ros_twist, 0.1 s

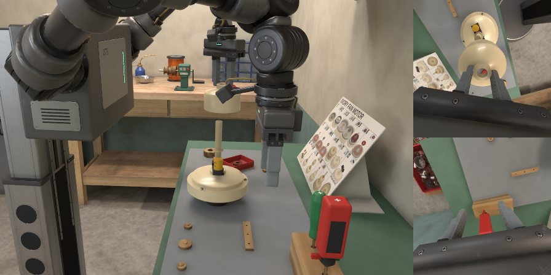R 530 -376 288, 0 0 -100, -4 100 0, 64. L 430 53 368, 0 0 -100, -84 54 0, 35. Base. Camera 463 -956 539, -7 95 -32, 100 8 2

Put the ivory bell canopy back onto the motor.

right_twist: {linear: {x: 0.000, y: 0.000, z: 0.000}, angular: {x: 0.00, y: 0.00, z: 0.00}}
right_gripper: {position: 0.064}
left_twist: {linear: {x: -0.016, y: -0.144, z: 0.056}, angular: {x: 0.00, y: 0.00, z: 0.00}}
left_gripper: {position: 0.025}
cmd_vel: {linear: {x: 0.000, y: 0.000}, angular: {z: 0.00}}
